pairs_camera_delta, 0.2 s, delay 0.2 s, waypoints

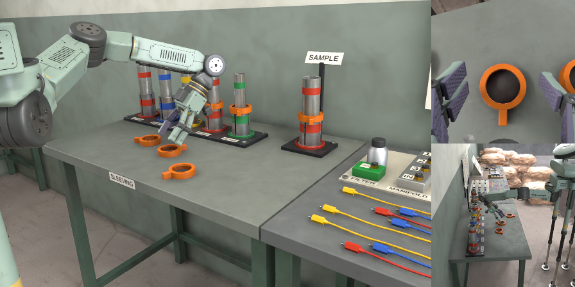R -139 -26 1164, -52 85 -4, -51 -27 82, 87. Base. Camera 412, -5 -94 -34

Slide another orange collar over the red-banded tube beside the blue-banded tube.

position x=+2 y=+28 z=+10 rotation rx=+0.1 ry=+0.0 rz=+0.0 | base forward=+0 left=+0 turn_left=+0.0
